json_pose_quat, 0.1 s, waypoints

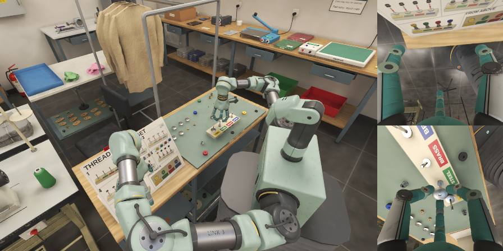R 353 -423 898, 0 0 -100, -9 100 0, 27, tips 0 -22 146, 19 11 146, -18 10 146. L 516 213 1006, 0 0 -100, 0 -100 0, 142, tips 0 82 147, 71 -41 147, -71 -41 147. Base. Camera 181 517 1664, 29 -70 -66, -93 -36 -3
{"right": {"position": [0.353, -0.423, 0.898], "rotation": [0.000, -0.044, 0.999, 0.002], "gripper": 0.027, "thumb": [0.000, -0.022, 0.146], "index": [0.019, 0.011, 0.146], "middle": [-0.018, 0.010, 0.146]}, "left": {"position": [0.516, 0.213, 1.006], "rotation": [0.001, -1.000, 0.000, 0.001], "gripper": 0.142, "thumb": [0.000, 0.082, 0.147], "index": [0.071, -0.041, 0.147], "middle": [-0.071, -0.041, 0.147]}, "base": [0.000, 0.000, 0.000]}

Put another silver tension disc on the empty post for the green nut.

{"right": {"position": [0.353, -0.423, 0.891], "gripper": 0.012, "thumb": [0.000, -0.018, 0.145], "index": [0.015, 0.008, 0.145], "middle": [-0.013, 0.007, 0.144]}, "left": {"position": [0.517, 0.214, 1.005], "rotation": [0.000, -1.000, 0.000, 0.000]}}
